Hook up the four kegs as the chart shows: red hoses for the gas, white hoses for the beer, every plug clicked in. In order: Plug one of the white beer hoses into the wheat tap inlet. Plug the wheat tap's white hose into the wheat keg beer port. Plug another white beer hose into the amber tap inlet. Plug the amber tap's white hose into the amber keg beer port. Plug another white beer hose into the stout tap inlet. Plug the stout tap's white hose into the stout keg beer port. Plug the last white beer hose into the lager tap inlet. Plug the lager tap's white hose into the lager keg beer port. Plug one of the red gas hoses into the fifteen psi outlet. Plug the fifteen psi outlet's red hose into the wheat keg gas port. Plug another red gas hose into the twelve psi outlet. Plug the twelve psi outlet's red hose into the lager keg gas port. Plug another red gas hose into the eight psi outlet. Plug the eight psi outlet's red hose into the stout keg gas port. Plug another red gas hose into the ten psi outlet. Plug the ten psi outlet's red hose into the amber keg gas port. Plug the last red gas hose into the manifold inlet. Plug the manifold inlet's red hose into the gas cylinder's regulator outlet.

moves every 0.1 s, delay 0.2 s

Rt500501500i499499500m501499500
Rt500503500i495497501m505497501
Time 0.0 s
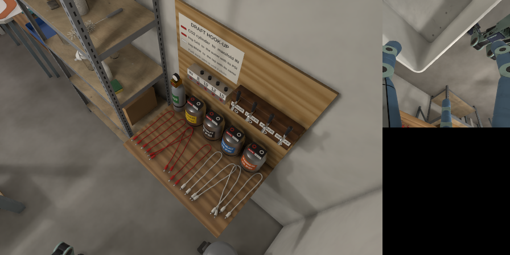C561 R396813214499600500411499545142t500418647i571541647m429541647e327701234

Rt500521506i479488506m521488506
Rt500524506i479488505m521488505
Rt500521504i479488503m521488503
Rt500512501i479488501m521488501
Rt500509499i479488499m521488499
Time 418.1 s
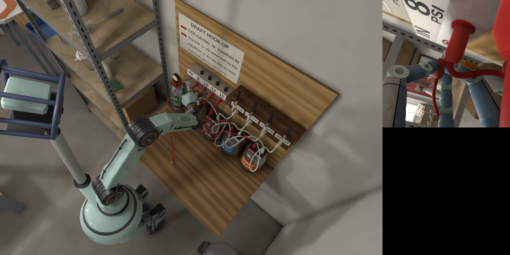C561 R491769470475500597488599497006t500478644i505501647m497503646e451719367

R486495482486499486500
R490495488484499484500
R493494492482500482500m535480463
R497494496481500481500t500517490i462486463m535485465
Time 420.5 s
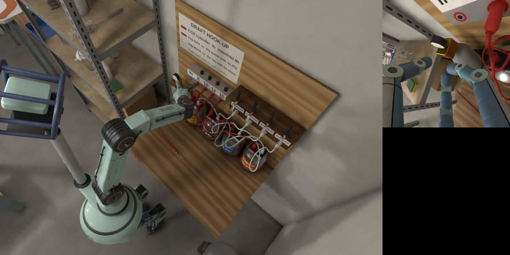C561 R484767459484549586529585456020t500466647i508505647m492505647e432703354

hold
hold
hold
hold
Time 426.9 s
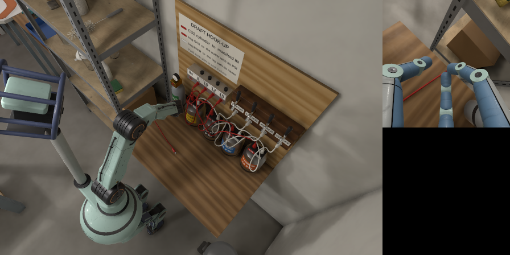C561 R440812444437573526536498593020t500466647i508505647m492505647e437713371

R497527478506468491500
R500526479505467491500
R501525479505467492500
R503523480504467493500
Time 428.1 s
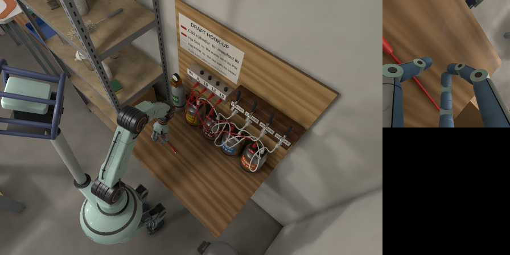C561 R447840416472590466409486538020t500466647i508505647m492505647e437722383

R522502490497469495500
R514501493497480497500
R505500498499493498500
hold
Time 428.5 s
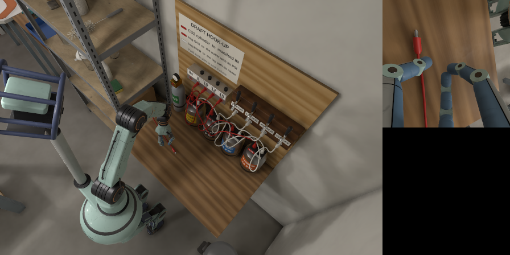C561 R457842411496589455401492493020t500466647i508505647m492505647e435722385

hold
R510500495497486498500
R521501491494472497500
R524504492493469497500
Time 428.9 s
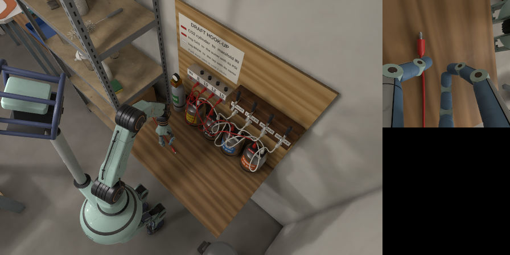C561 R458842411499589455401493488020t500466647i508505647m492505647e435722385

R521509495494473497500
R512518497496483497500
R505523499498493498500
R501516500
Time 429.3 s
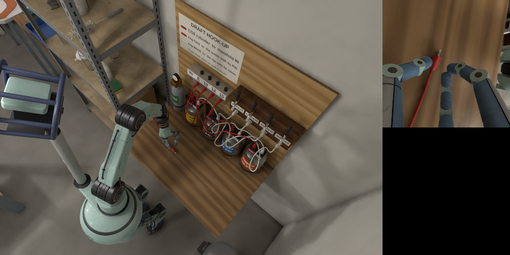C561 R468845408522584451414494449020t500466647i508505647m492505647e434723387

hold
hold
hold
R497505498
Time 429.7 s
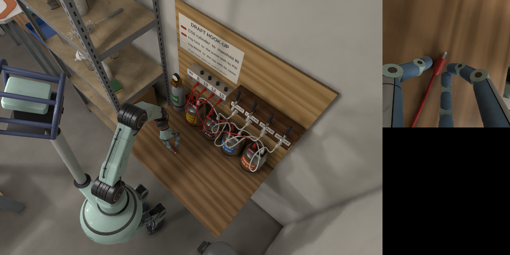C561 R469850407525584451416494447020t500466647i508505647m492505647e435727390

R495511496500501500500
R496512497
R499511499500501500500
R500509499
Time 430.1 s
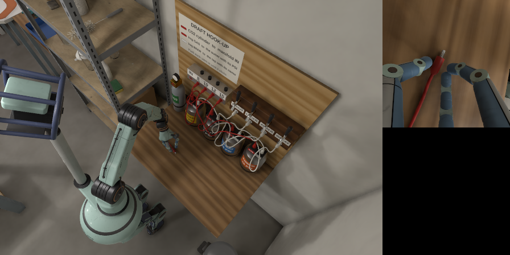C561 R468853406525584451415494448020t500466647i508505647m492505647e435728391

R500507500
R500503500
hold
Rm497500501
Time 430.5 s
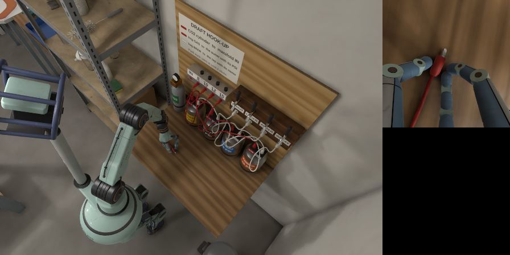C561 R467856406524583451415494448019t500466647i508505647m493505646e436731393

Rt500501500m496500502
R500501500t500505500i496497500m503498501
R500502500
Rt500505500i495497500m503498500
Rt500505500
Rt500505500
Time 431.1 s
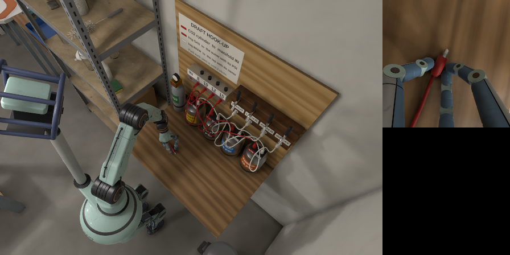C561 R467856406524584451415494448014t500470647i508503648m495504647e436731393

Rt500506500i496499498
Rt500502499i494498497m502498499
R500503500t500510496i483492490m513492492
Rt500518491i473486480m523487482
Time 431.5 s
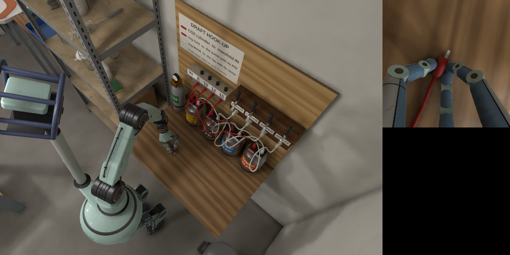C561 R467856406525584451415495448011t500474647i507503649m495503647e436731393

Rt500523489i468483472m528484475
hold
hold
R498488503t500528485i463481463m533481466
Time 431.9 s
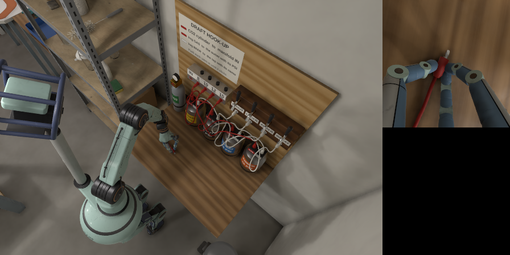C561 R468857406525584451415495448007t500476645i506501648m496502646e436731393

R496473507t500529484i461480461m535480464
R494458512t500524488i466483469m530483472
R492448515t500520491i469484474m527485477
R492443516t500522489i468483471m528484474
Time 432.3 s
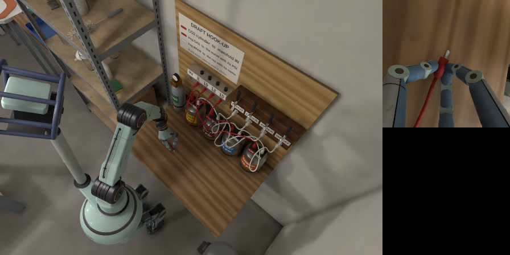C561 R466849408524584451415494448006t500477645i506501648m496502646e434728391

R492442516501503500500t500525487i465482467m531482470
R492451513504514498500t500528485i462480462m534480465
R491460509507526496500t500529484i461480460m535480463
R492467507509532496500
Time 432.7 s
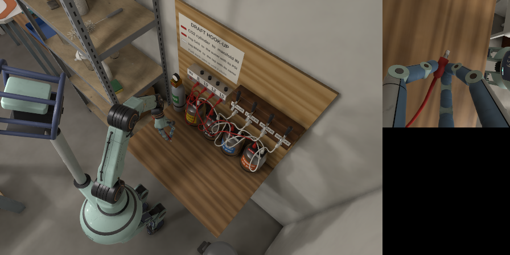C561 R462823416522585452411497455006t500477645i506501647m496502646e427716381

R492471507509534496500
R492472506508535497500
R492471506507535498500
R492469507507535499500
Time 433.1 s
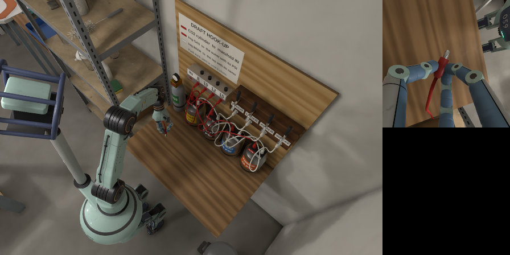C561 R459811419507590456400506497006t500477645i506501647m496502646e427712376

R492467507507535500500
R492466506506534501500
R493463506506535503500
R494462505506535504500
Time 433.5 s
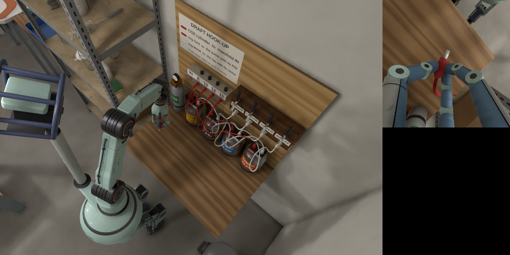C561 R454798422488594467412506548006t500478645i506501648m497503646e427708370

R495462505507534505500
R497461504507534506500
R500460504507534506500
R502460504507534506500
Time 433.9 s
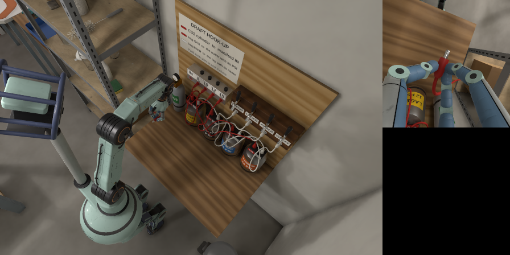C561 R451781425470595487448495585006t500478645i506501648m497503646e426704361

R503460503506533507500
R504460503507533508500
R504461503507533509500
R504461501507532511500
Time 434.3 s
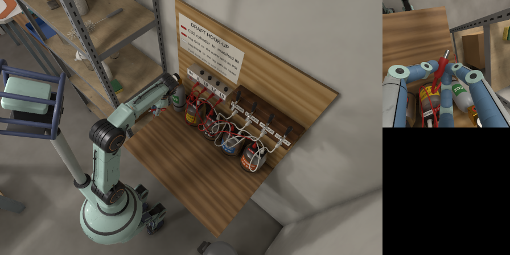C561 R452763428462591514498484599006t500478645i506501648m497502646e422699352

R503460500507532512500
R502459499507531513500
R500458499508531515500
R498458499509529517500
